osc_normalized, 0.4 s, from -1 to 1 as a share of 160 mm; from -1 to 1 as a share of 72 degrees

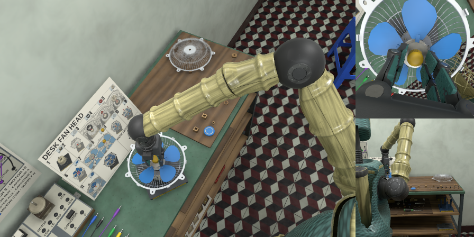R 704 88 174, 0 0 -100, -76 -66 0, 37. Base. Camera 247 274 1201, 43 -30 -85, -71 -70 -11

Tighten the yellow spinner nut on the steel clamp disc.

[0.003, -0.004, 0.001, 0.000, -0.004, 0.658, 0.34, 0.000, 0.000, 0.000]
